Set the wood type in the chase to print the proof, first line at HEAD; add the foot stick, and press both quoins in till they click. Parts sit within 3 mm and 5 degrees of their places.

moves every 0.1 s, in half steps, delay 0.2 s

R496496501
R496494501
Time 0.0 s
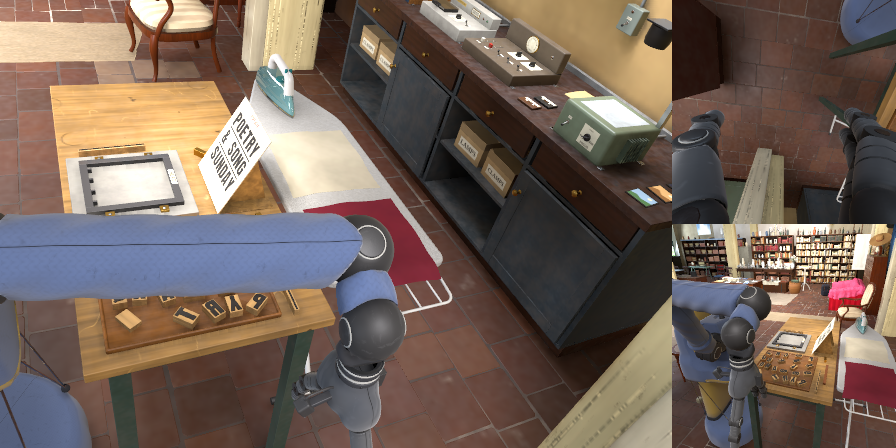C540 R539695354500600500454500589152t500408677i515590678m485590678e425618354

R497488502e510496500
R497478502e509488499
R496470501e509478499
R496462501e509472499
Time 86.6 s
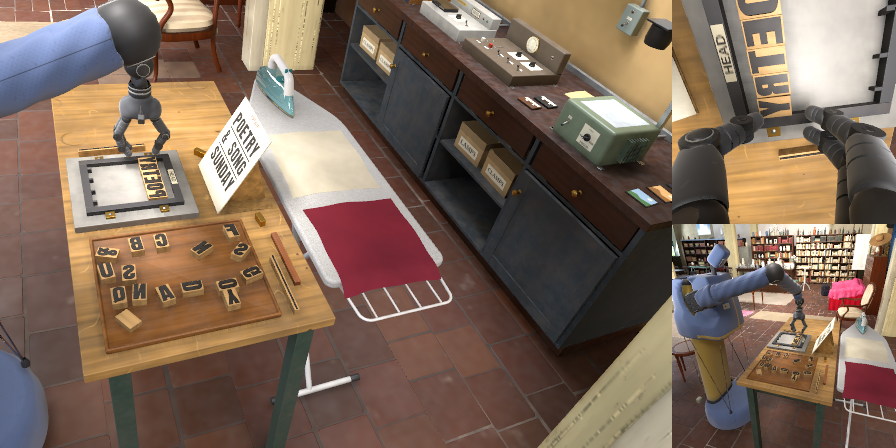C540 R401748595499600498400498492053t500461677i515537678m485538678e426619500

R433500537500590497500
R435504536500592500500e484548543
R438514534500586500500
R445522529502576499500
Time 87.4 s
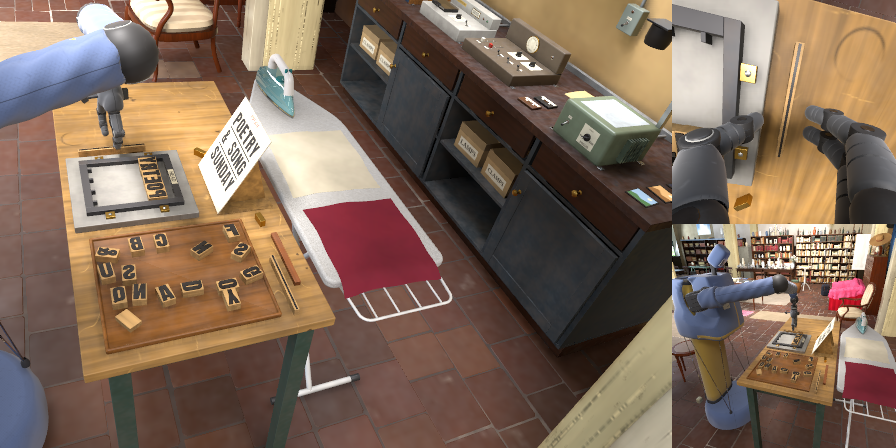C540 R378753610499600499454500589053t500461677i515537678m485538678e419632516

hold
hold
R499498498t500505500i500494500m500495500
Rt500512500i500489500m500488500
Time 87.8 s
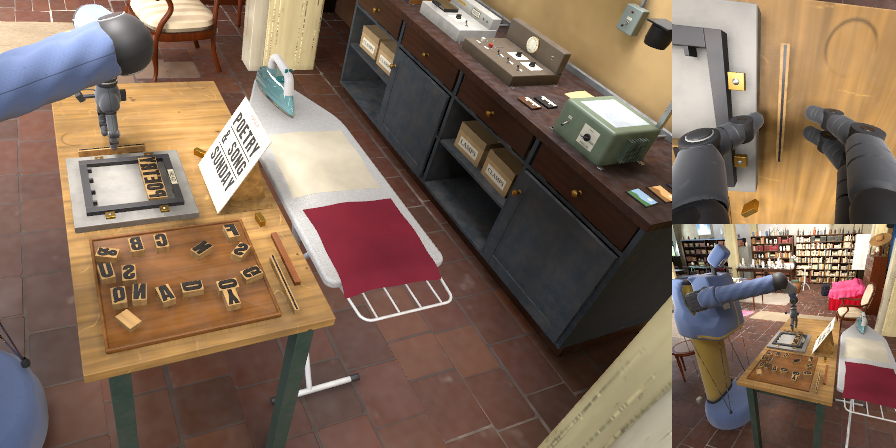C540 R377754610500600500457500590053t500461677i515537678m485538678e418632516

Rt500503499i500497499m500498499
Rt500503500i500497500m500498500
Rt500501500i500499500m500499500
Rt500506499i500495499m500495499
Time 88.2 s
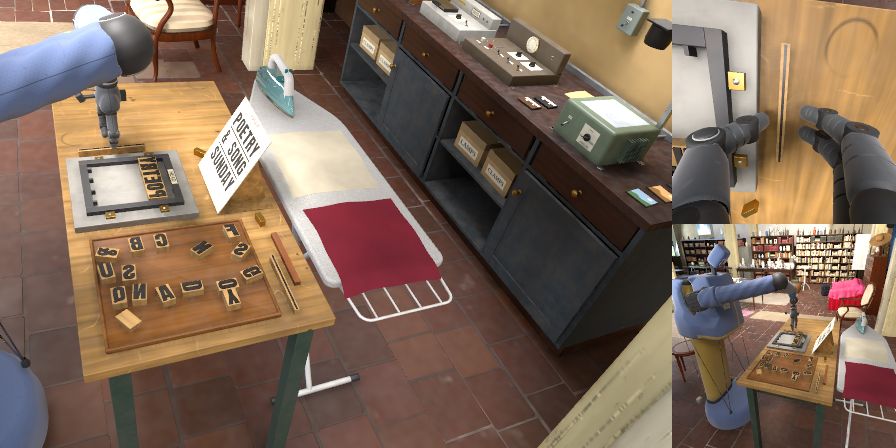C540 R377754610500600500457500590040t500468676i515530678m485531678e418632516

Rt500503500i500496500m500497500
Rt500501500i500499500m500500501
Rt500503500i500497500m500498500
Rt500501500i500499500m500497500
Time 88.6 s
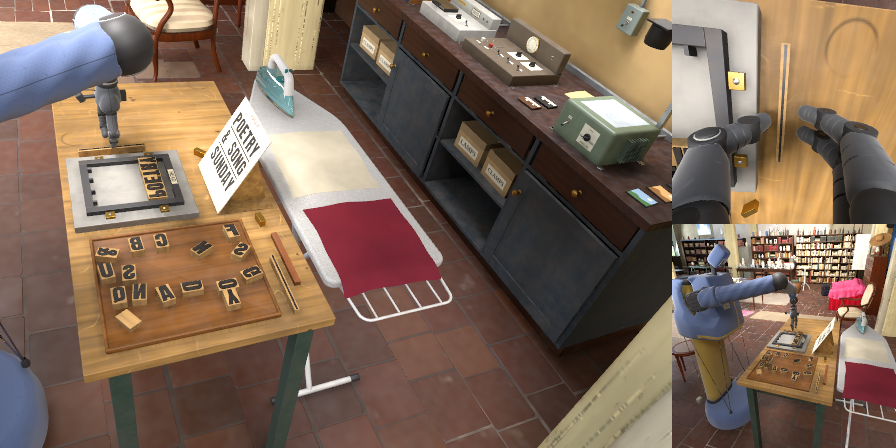C540 R377754610500600500457500590033t500472676i515526678m485529678e418632516

Rt500502499i500498499
Rt500506499i500495499m500495499
Rt500500501i500501500m500499500
Rt500498501i500502501
hold
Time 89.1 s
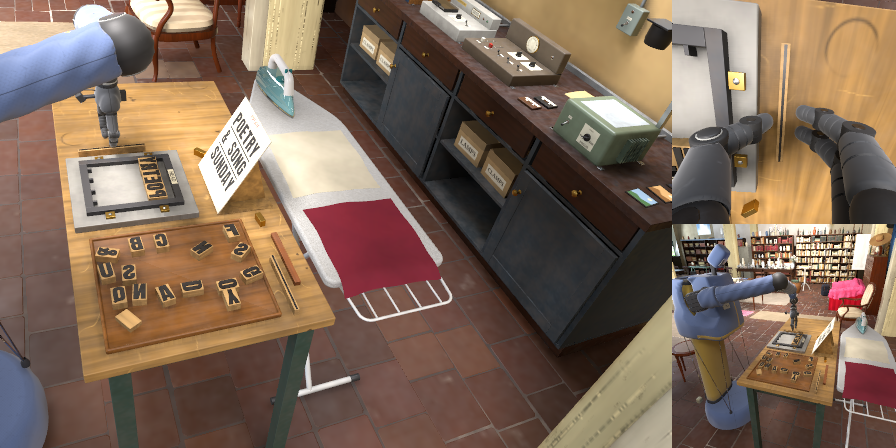C540 R377754610500600500457500590025t500476676i515523677m485524677e418632516

R498498501
R498500501
R497510500
R497520500
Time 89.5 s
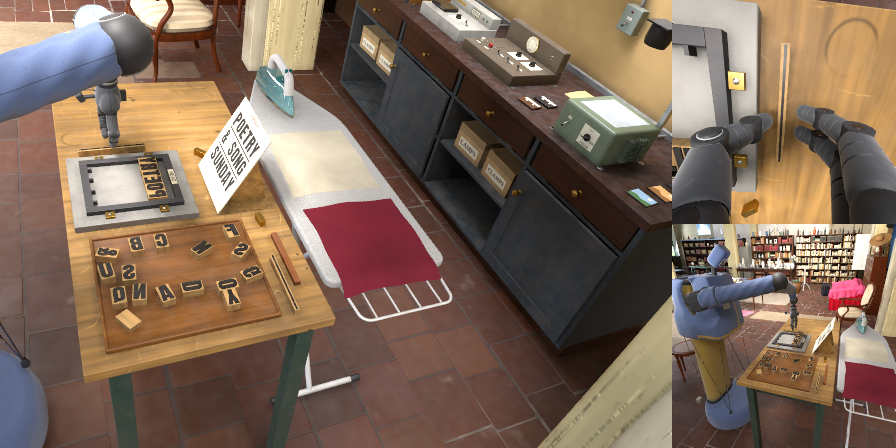C540 R377754610500600500457500590030t500473677i515526678m485525678e418632516

R497526500
R497528500
R498524497
R499516498
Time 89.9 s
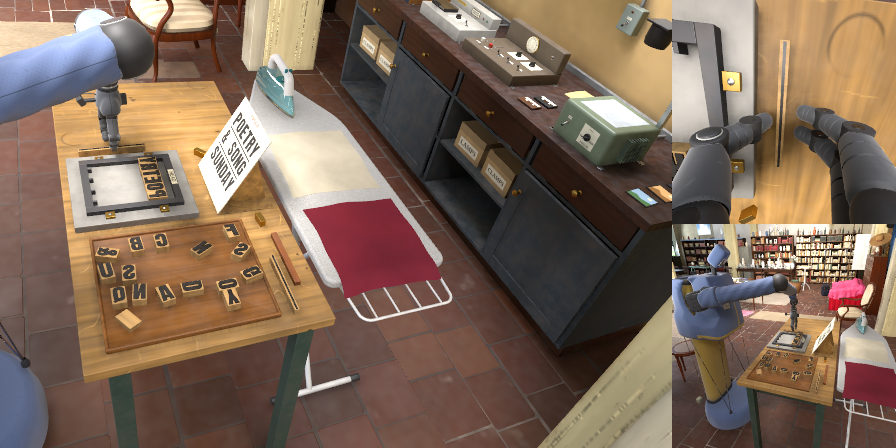C540 R377759610500600500457500590030t500473677i515526678m485525678e418636517

R497504500500500500500
R497498500
hold
hold
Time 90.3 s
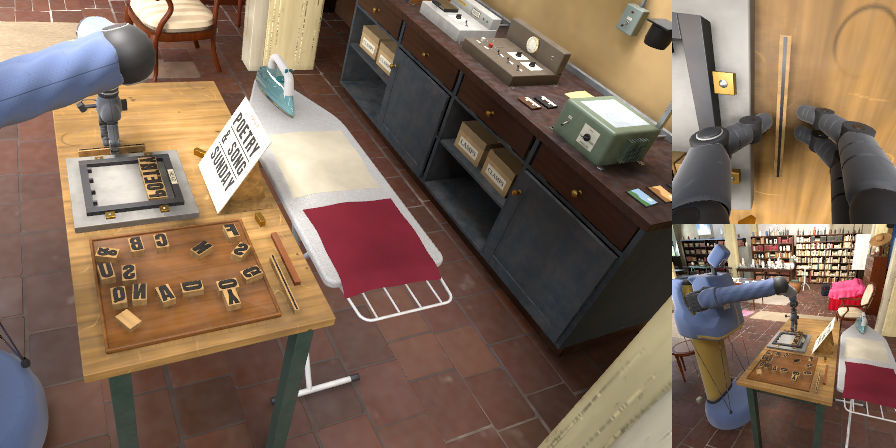C540 R377762610499600500457500590030t500473677i515526678m485525678e418637518

Rt500505500i500495500m500496500
hold
Rt500505500i500495500m500496500
Rt500505500i500495500m500496500
Rt500505500i500495500m500496500
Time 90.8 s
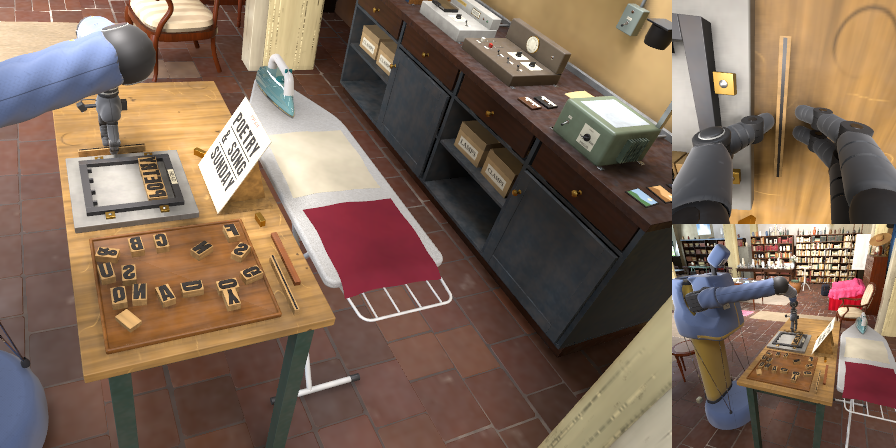C540 R377762610499600500457500590022t500477677i515522678m485522678e418637518

Rt500505500i500495500m500496500
Rt500505500i500495500m500496500
Rt500502500i500495500m500496500
Rt500499500i500499500m500499500
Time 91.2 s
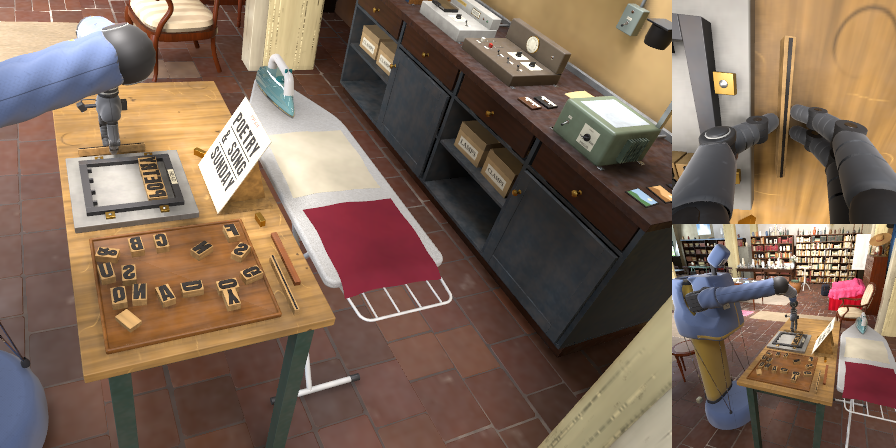C540 R377762610499600500457500590011t500483677i515516678m485517678e418637518

Rt500504498i500497498m500498499
Rt500509496i500495497m500496498
Rt500512495i500493497m500494497
R499496498t500510496m500494498
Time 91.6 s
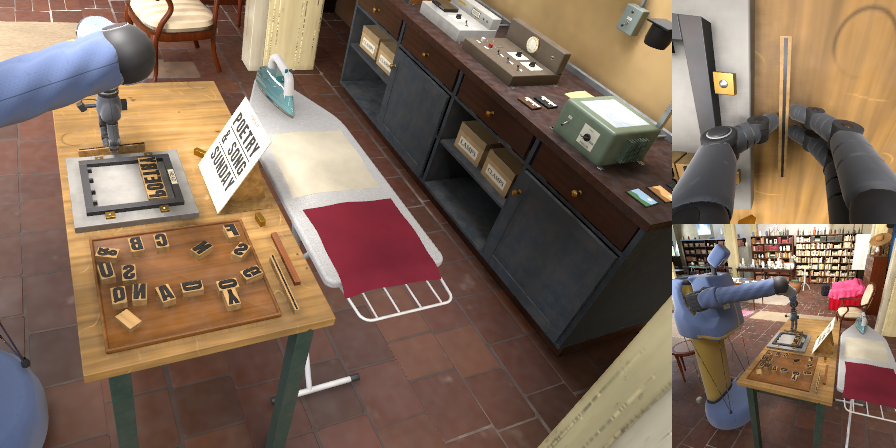C540 R377762610499600500457500590009t500484676i515515678m485516678e418637518

R499488498
R497478500
R497462500
R499450498e497466492
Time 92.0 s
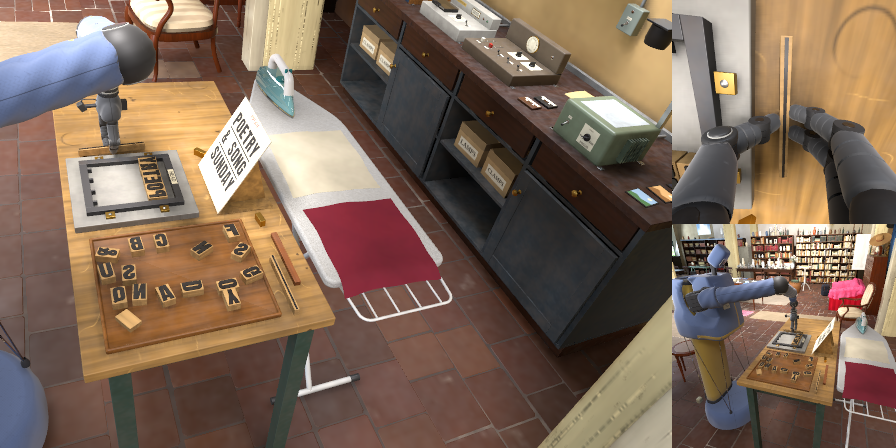C540 R377760610499600500457500590008t500485676i515515678m485516677e419636517

R501444492500494500500
R507446483500482500500
R522460462500460500500
R538474439500438500500
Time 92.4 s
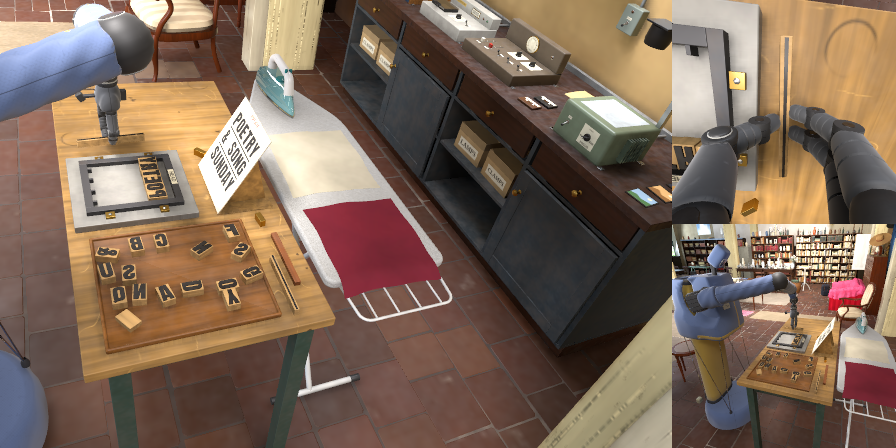C540 R377750609500600500454500589008t500485676i515515678m485516677e419628514

R547486421500420500500e537454430
R553492412502408499500e537450420
R552498410502406499500e536454416
R551498413500408500500e533460418
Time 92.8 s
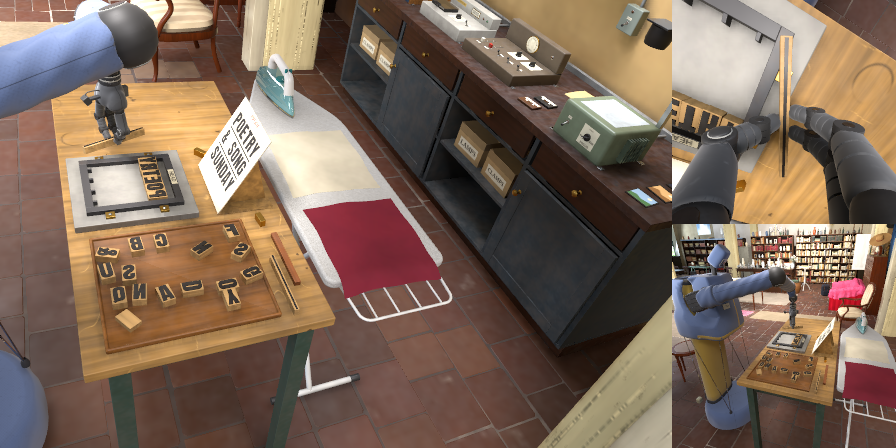C540 R387746593500600501412500548008t500485676i515515678m485516677e426617500

R551500416500410500500e530464421
R549506417501412502500e527470423
R541510432501428502500
R525510456500452500500
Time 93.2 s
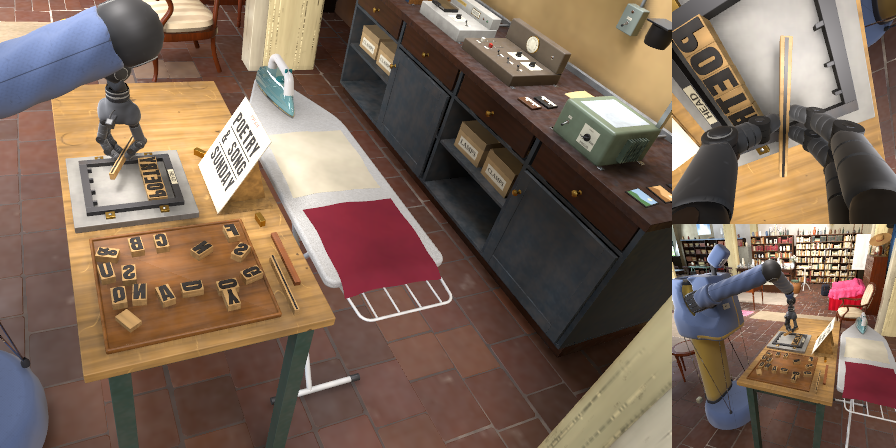C540 R397746577500600502400500491008t500485676i515515678m485516677e432609482

R512506479498474501500
R501500494
R498498501499498498500
hold
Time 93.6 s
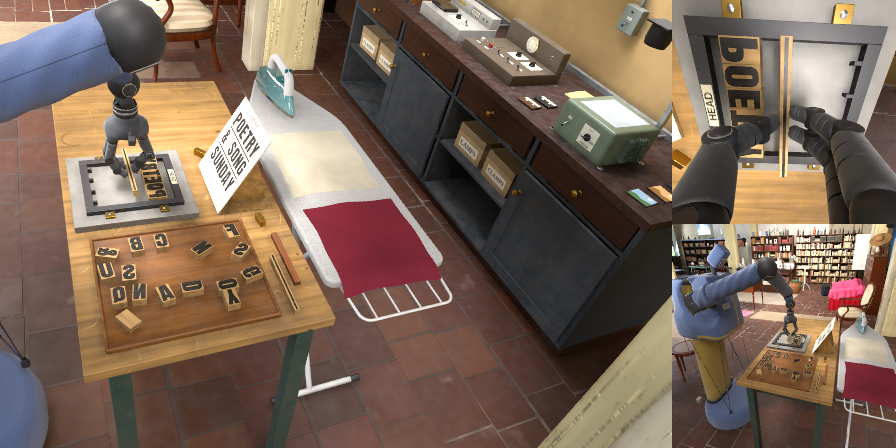C540 R402748568498600502408499460008t500485676i515515678m485516677e434608476

hold
R497498500500502500500
R498498501500504500500
R498498504503506500500
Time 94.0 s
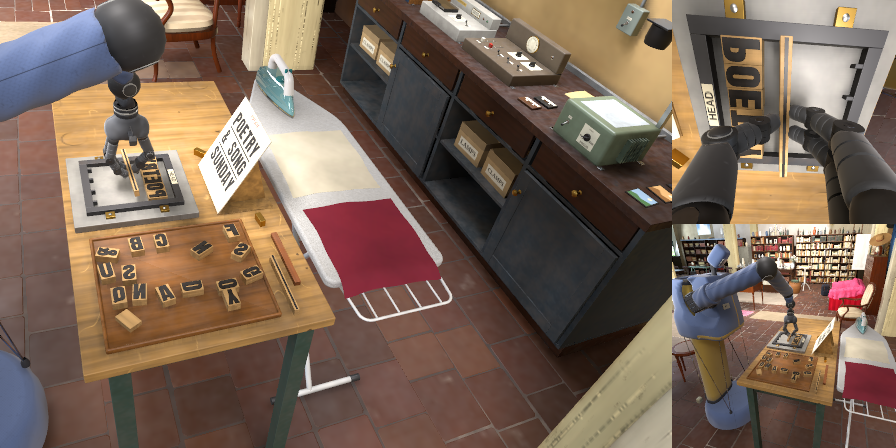C540 R402748568498600502408499460008t500485676i515515678m485516677e434607476

R498500504503506500500
R498502501503504500500
R497508500503502500500
R499510498506500501500
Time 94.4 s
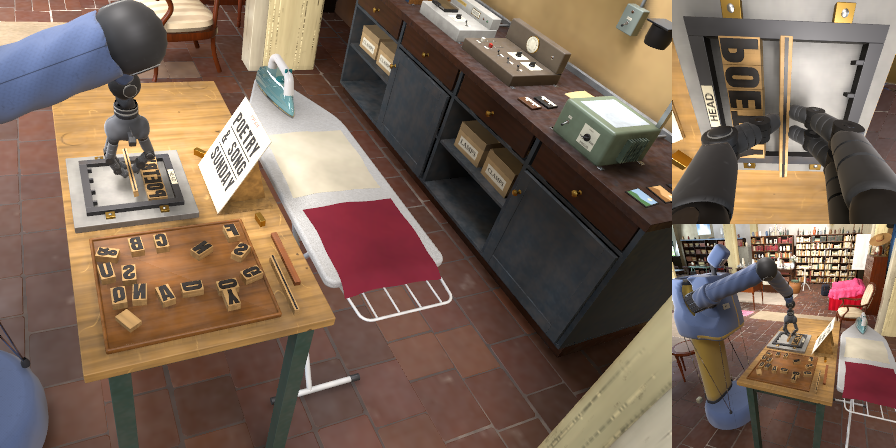C540 R403749568498600503407499464008t500485676i515515678m485516677e435609475

R499512498507500503500
R500508497507500503500
R499506496504500502500
R499504496500500500500
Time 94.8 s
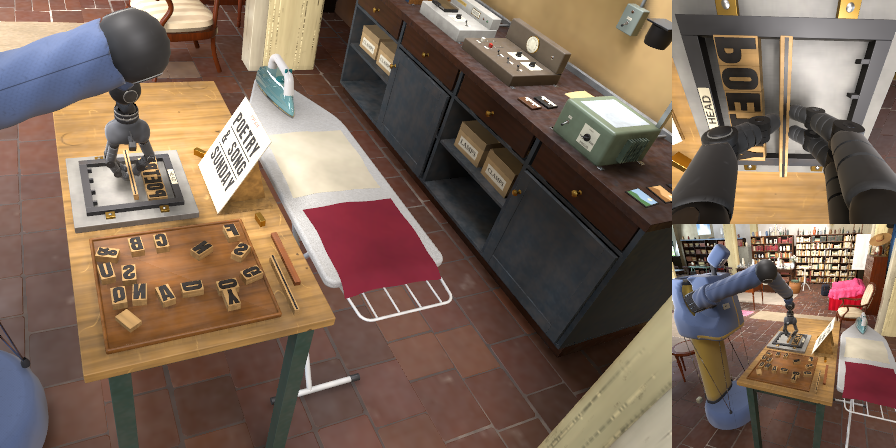C540 R403751568497600507407499464008t500485676i515515678m485516677e437612472

R498504497497500500500
R497504500495500496500
R498506501492500496500
R497508502492500496500
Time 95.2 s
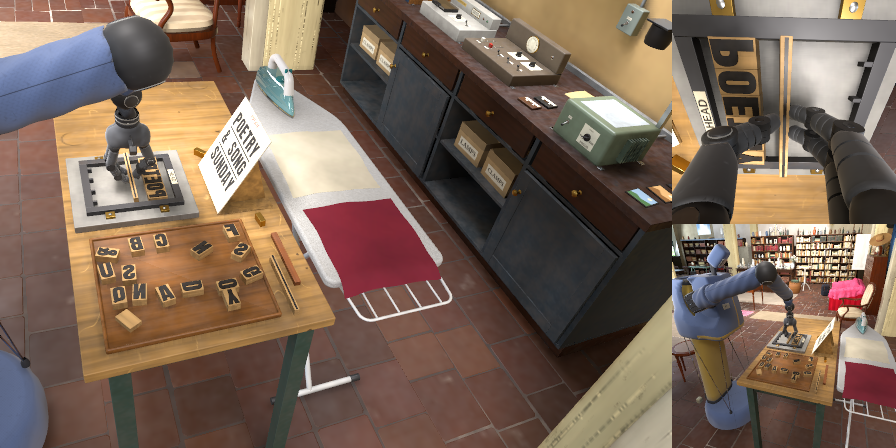C540 R403753567497600507407500464008t500485676i515515678m485516678e437612473

R497510502492500496500
R497510502492500496500e485500535
R497508502493500497500e486500529
R497504502496500498500
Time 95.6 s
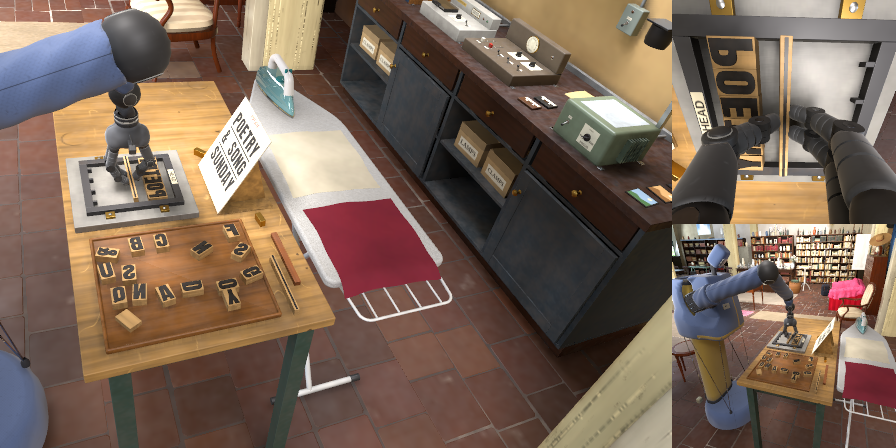C540 R403755568499600501407500464008t500485676i515515678m485516678e434612479

R498502501
hold
hold
Rt500508497m500493497
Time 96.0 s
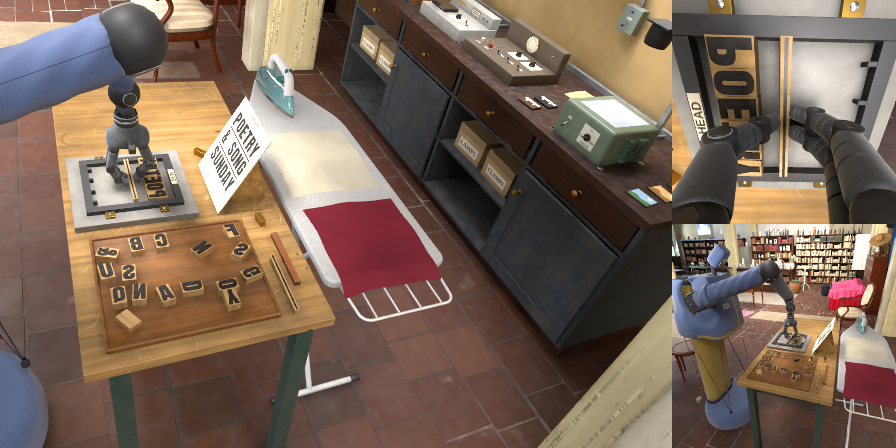C540 R403756568500600499407500464008t500485676i515515678m485516678e433612481

Rt500504499i500497499m500497499
Rt500499500i500501500m500501500
Rt500499500i500502500m500502500
Rt500497500i500503500m500503500
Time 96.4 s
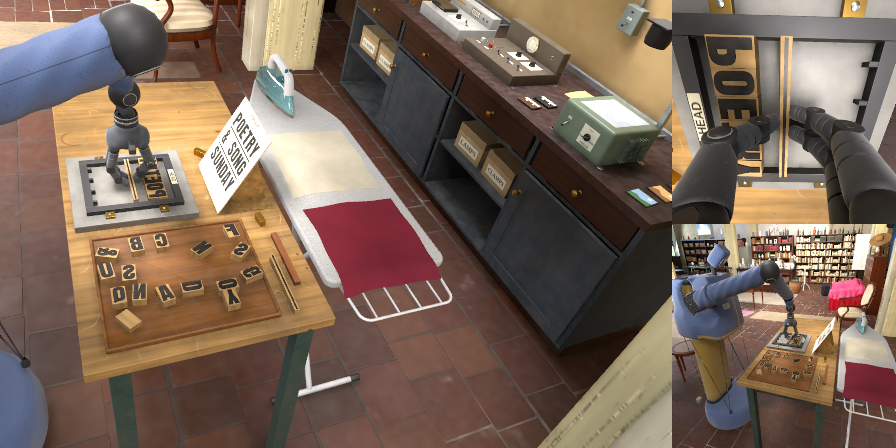C540 R403756568500600499407500464009t500484676i515515678m485516678e433612481

Rm500503500
Ri500502500m500502500
Rm500501500
Rm500499500
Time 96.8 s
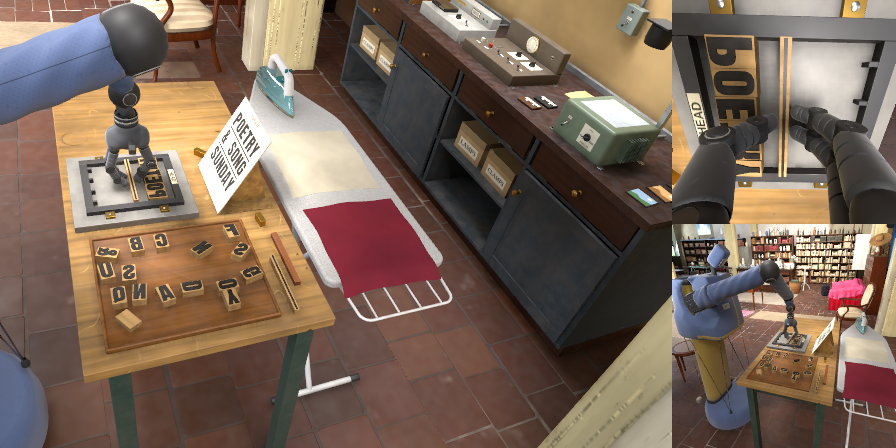C540 R403756568500600499407500464015t500481676i515518678m485520678e433612481

R498494501
R498490501
R497484502t500499500i500501500
R496478501t500498500m500501500
R497476500
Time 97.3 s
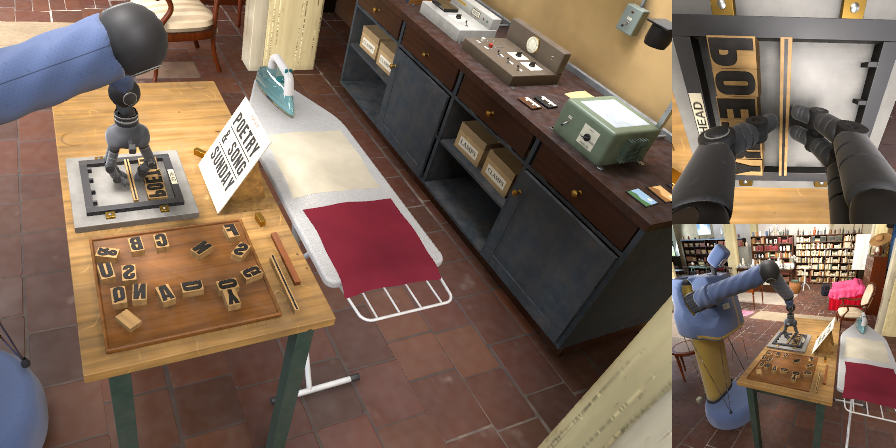C540 R403755568500600499407500464015t500481676i515519678m485519678e433611481

R497482500
R498490501
hold
hold
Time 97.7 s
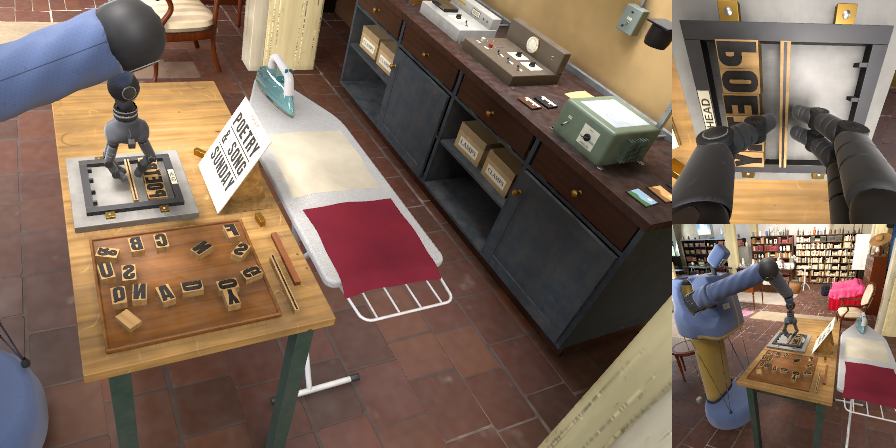C540 R403751568500600499407500464018t500479676i515519678m485520678e433609480

R497498500t500499500i500501500m500501500
R497496500501500494500t500490500i500510500m500510500
R498494501504498488500t500482500i500518500m500518500
R501494502510498479500t500484500i500517500
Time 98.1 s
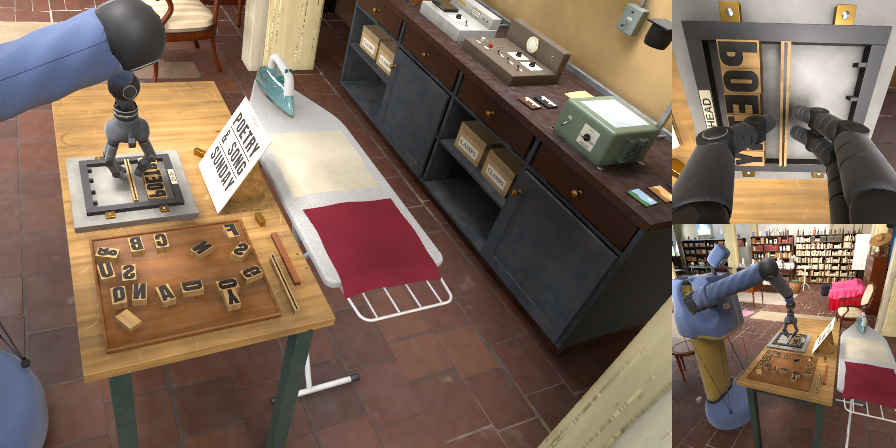C540 R403751568501600499407500464019t500478676i515520678m485520678e432608480

R502494503512498472500t500490500m500510500
R502492503514496468500e474470526
R502492503514496468500e472472529
R502492503512496475500e477482523
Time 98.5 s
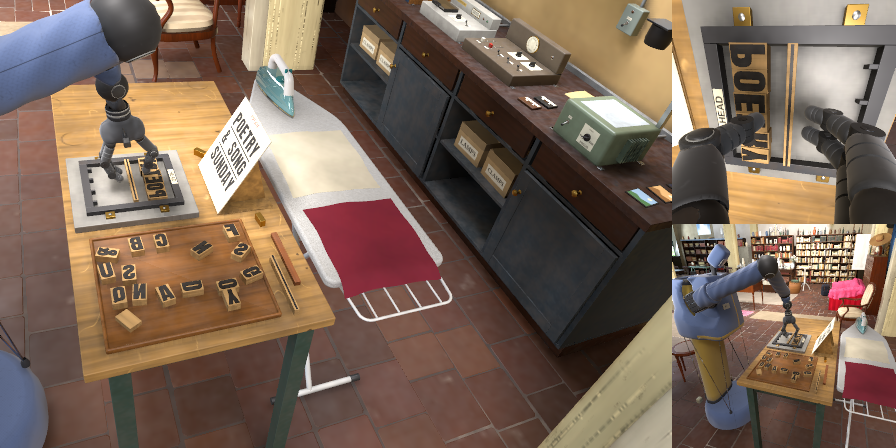C540 R404750568517598506409518463054t500461677i515538678m485537678e428603484

R501498502509498484500e487494516
R500506500504500492500
R498516501
R500520503
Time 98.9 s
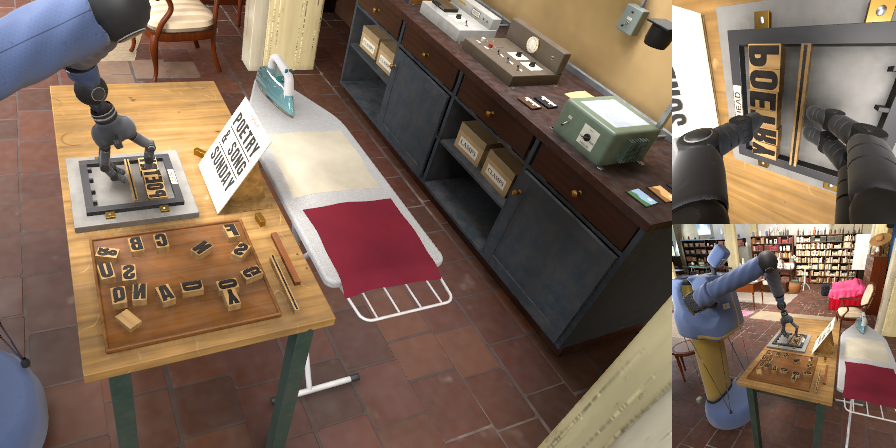C540 R406749569532594514414535463056t500460677i515539678m485538678e425600488

R500516503
R500512503
R501506502
R505502504
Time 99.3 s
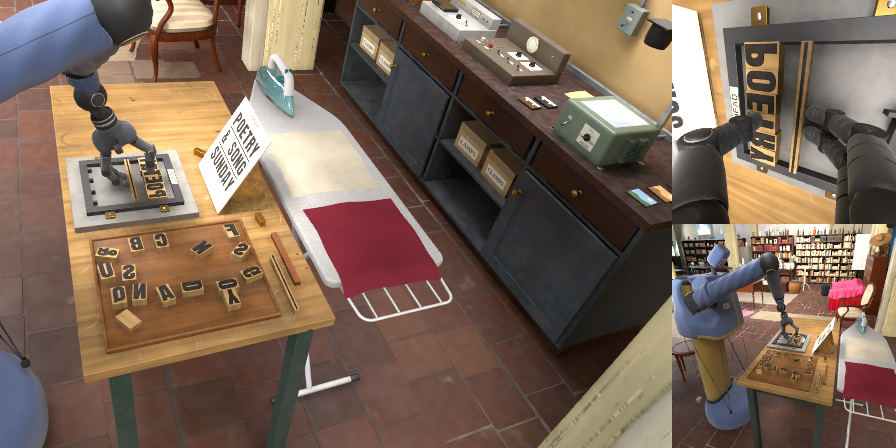C540 R406753569532594514414535463056t500460677i515539678m485538678e425603489

R508500504
R514500510
R521498512
R528498515
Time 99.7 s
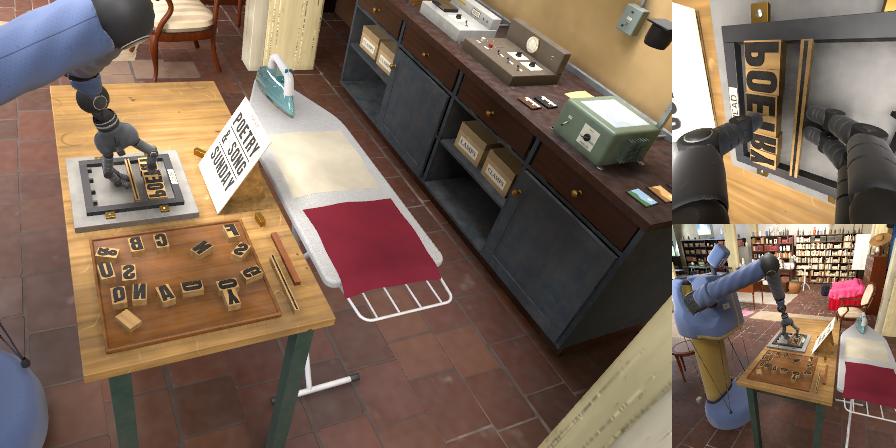C540 R408754570532594514414535463056t500460677i515539678m485538678e426604489

R530498515
R530498515
R526498513e502502496
R517498510e500502500
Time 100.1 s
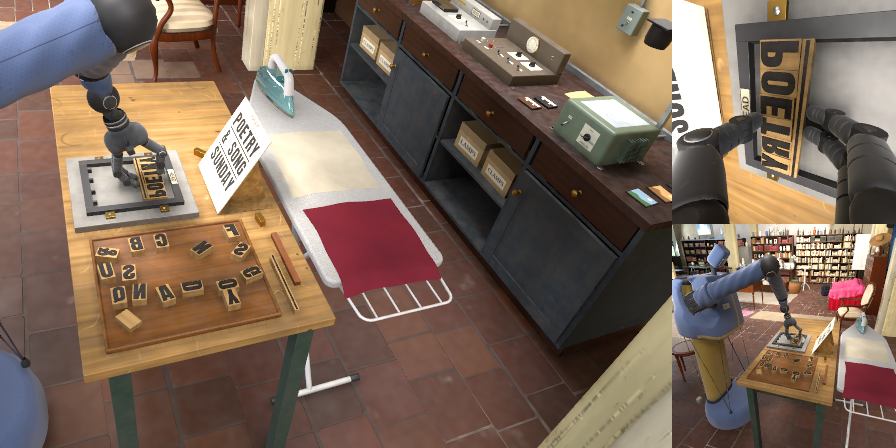C540 R415754573532594514414535463056t500460677i515539678m485538678e428606487

R510496508
hold
Ri500499500
hold
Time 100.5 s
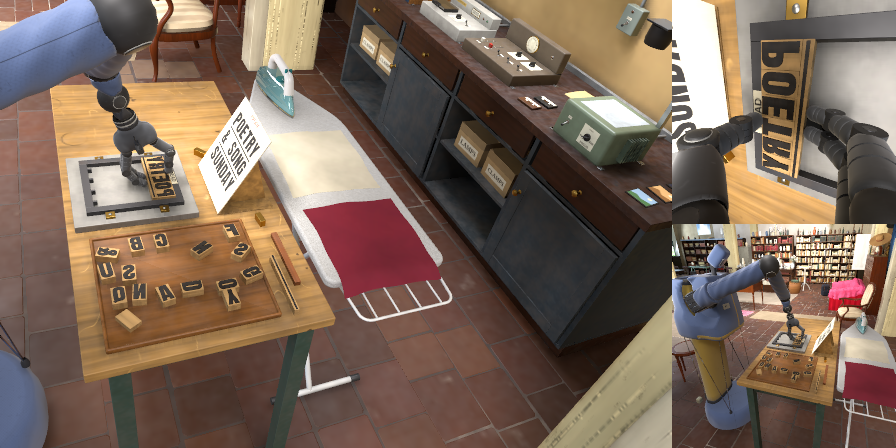C540 R418754574532594514414535463057t500460677i515540678m485540678e428605487

Ri500498500m500498500
Rt500499500m500499500
R496494501m500498500
R493488500
R494482499
R496478501
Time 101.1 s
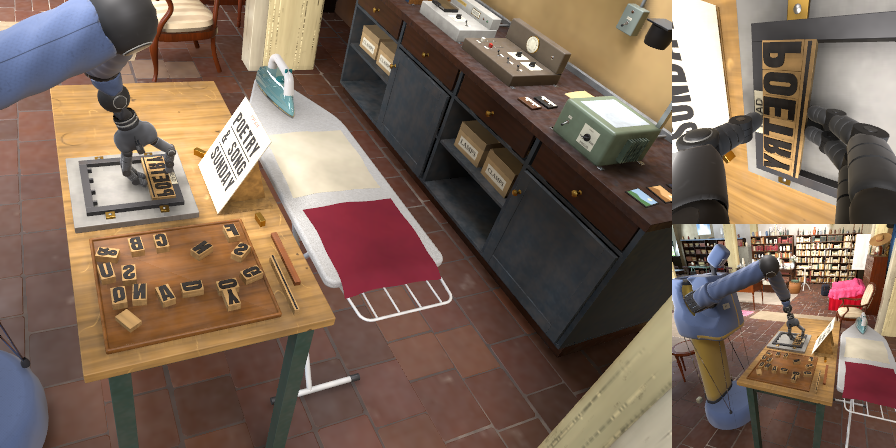C540 R418754574532594514414535463057t500459677i515539678m485540678e428605487

R497474500i500501500m500501500
R497472500i500501500m500501500
R496478491
R495488479498502501500
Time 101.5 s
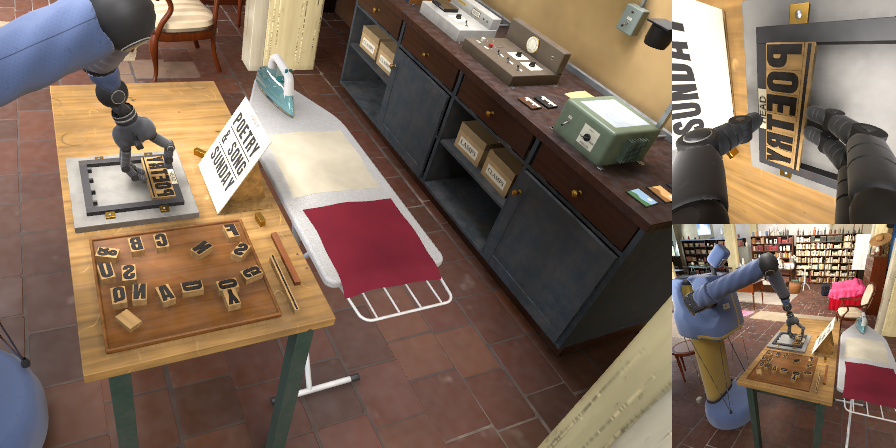C540 R418749574533593514414535463057t500459677i515539678m485539678e427601485

R493494459496506505500
R490498436496510508500e519496455
R489498408496512512500e527494430
R484498387494514516500e533494411
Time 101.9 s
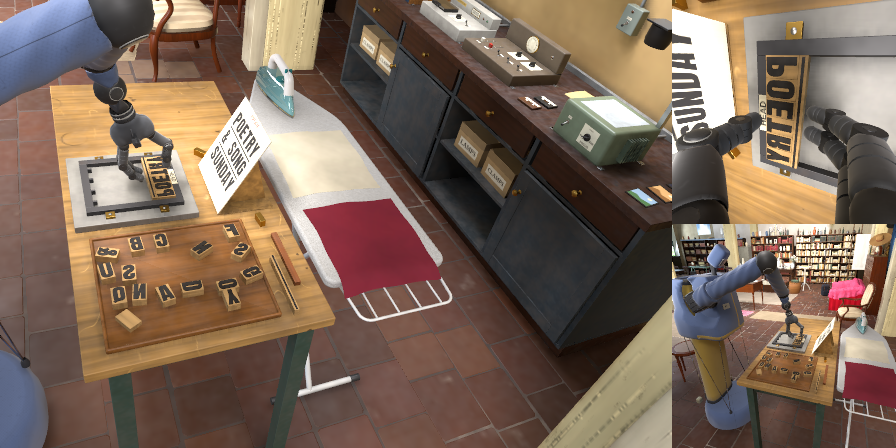C540 R417747565530595511411532466057t500459677i515539678m485539678e429600478

R485496374493518517500e537502399
R483498368493518517500e536504387
R484500369494518519500e533506379
R484498369494518519500e528510373
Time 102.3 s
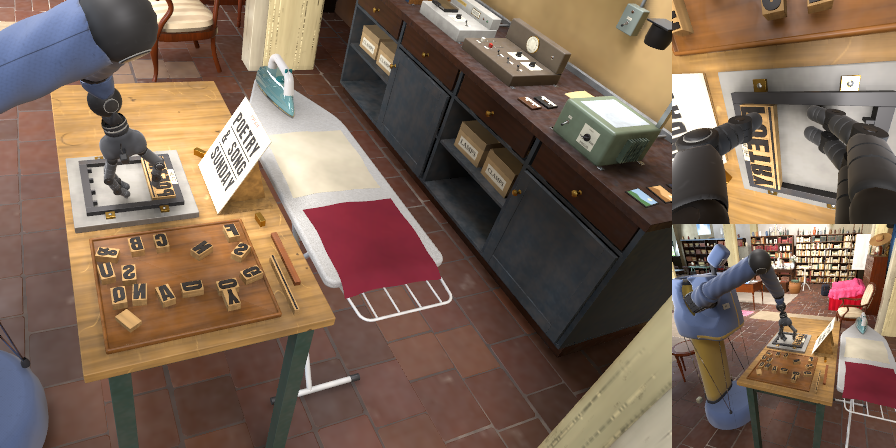C540 R413747539520598505405521476057t500459677i515539678m485539678e436598457

R483498371494518519500e524512366
R484502377495516518500e516516366
R486510393496514515500e513522383
R489518415496512512500e512528406
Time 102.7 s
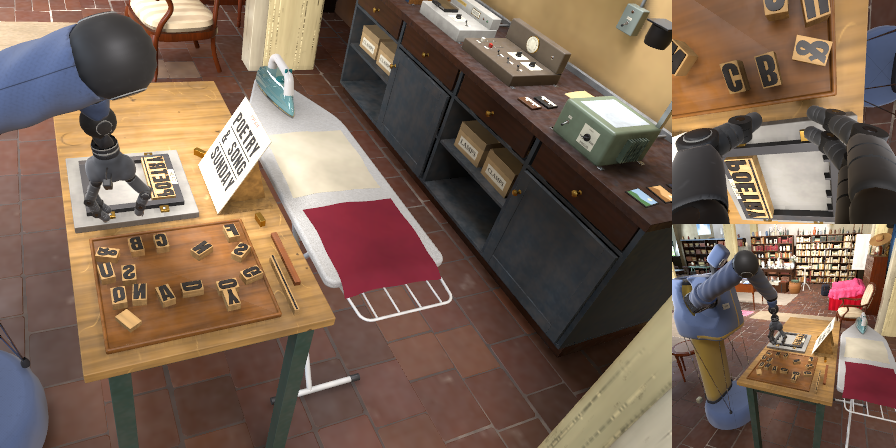C540 R410747515509600502401509487057t500459677i515539678m485539678e440600429

R493520444497508510500e510526437
R493516469497504507500
R495508486
hold
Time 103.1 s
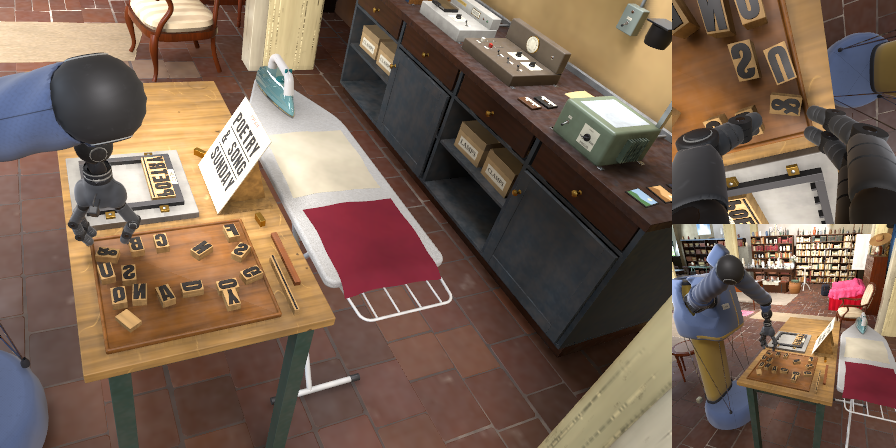C540 R408751498501600500400501494057t500459677i515539678m485539678e441604415

hold
hold
R498508501500504500500
R500520503500508500500
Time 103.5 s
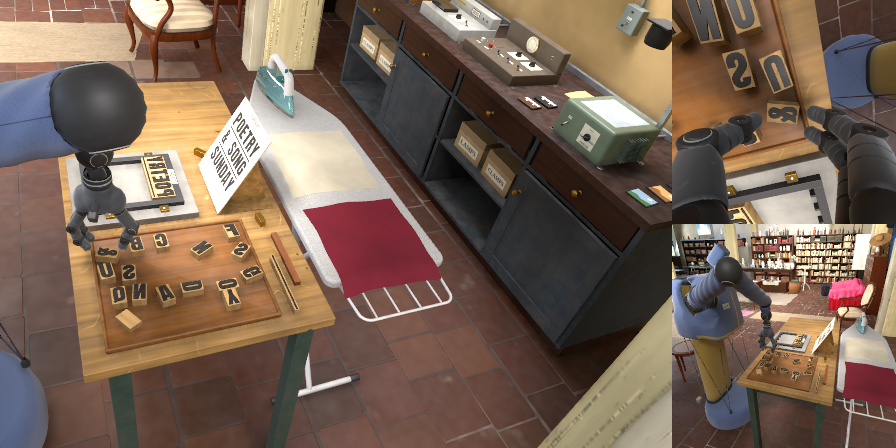C540 R408752497500600500400500494057t500459677i515539678m485539678e442605414

R500528503
R500528503
R498522501
R496516501e511532492
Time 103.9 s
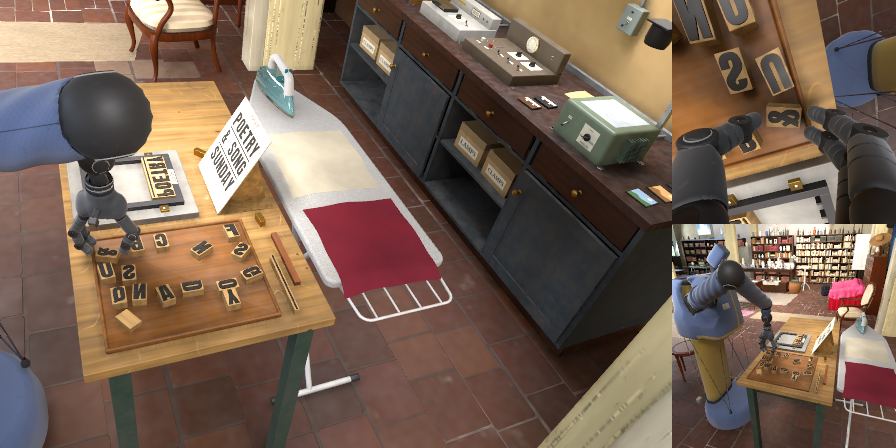C540 R408758497499600500400499498057t500459677i515539678m485539678e444610416

Re509526489
hold
hold
hold
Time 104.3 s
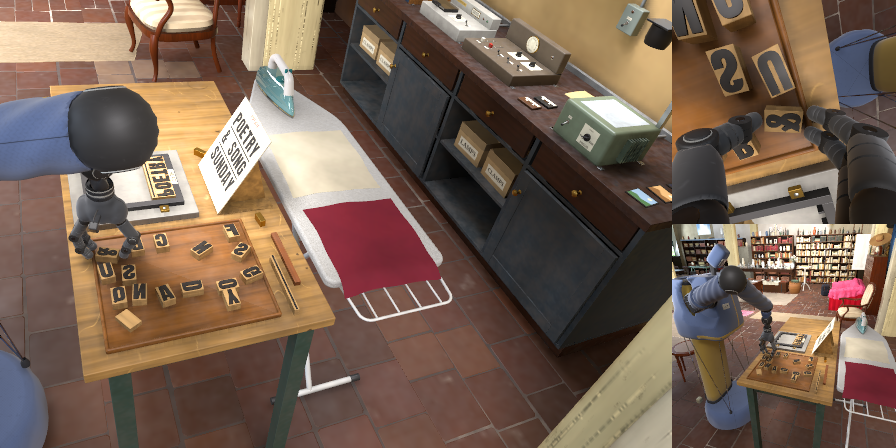C540 R408760497499600500400499498057t500459677i515539678m485539678e445613416

Rt500508500i500491500m500492500
Rt500502500i500498500m500499500
Rt500505499i500496499m500496500
Rt500508498i500494498m500495499
Rt500510498i500492498m500493499
Rt500509498i500491498m500493499
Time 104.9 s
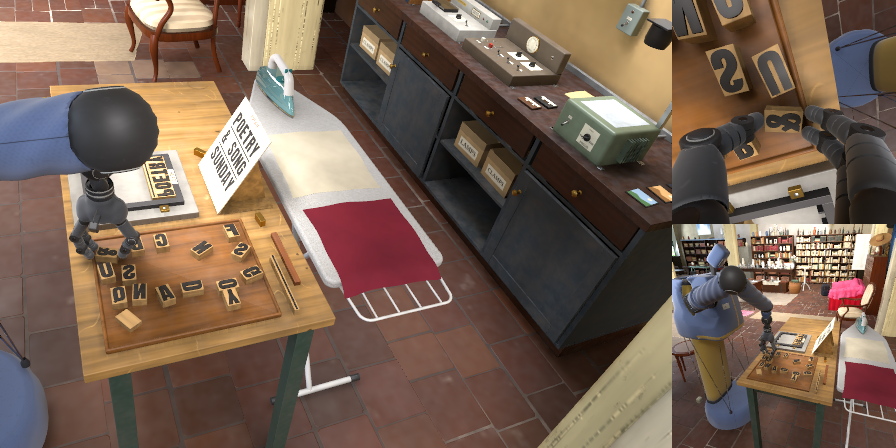C540 R408760497499600500400499498049t500464676i515537678m485535678e445613415

Rt500509498i500490498
hold
R498494501
R498486501
R497474502t500509498i500493499m500492499
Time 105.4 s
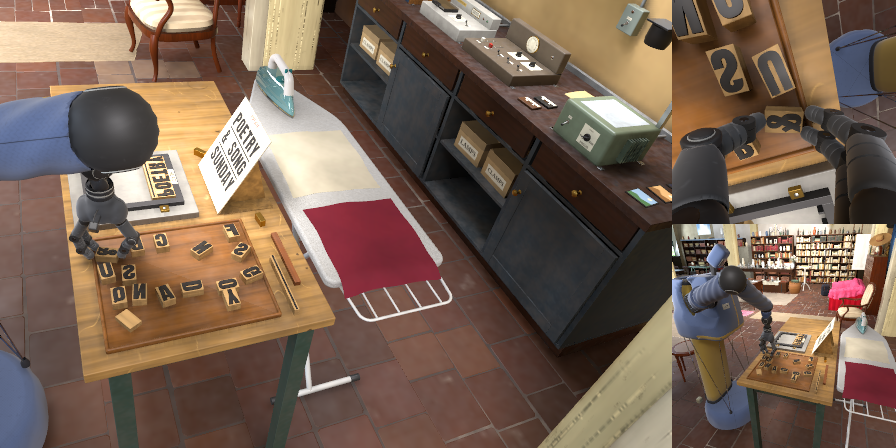C540 R408759497500600500400500498046t500465676i515534678m485534678e445613416

R497462507
R496454525500494500500
R495452552500488500500
R495464584499482498500e492472572
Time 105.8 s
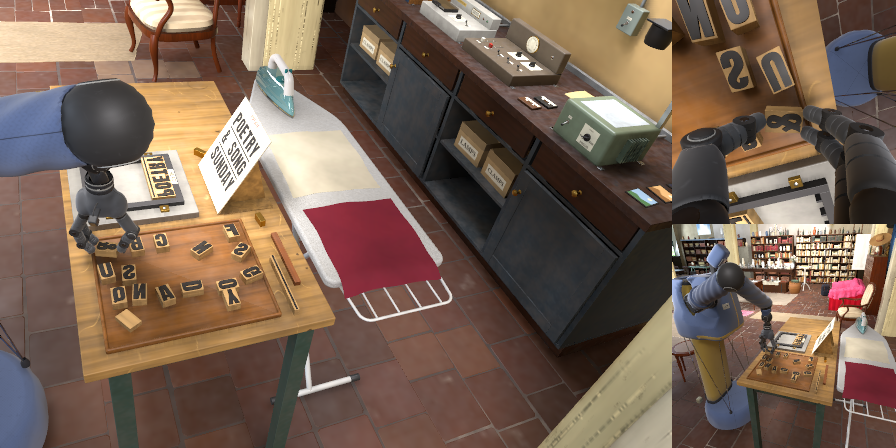C540 R408751501500600500400500495046t500465676i515534678m485534678e443608415

R498480612499478498500e493482602
R496490627500474500500e493496612
R495494633501472502500e491504613
R497500624502474499500e490508607
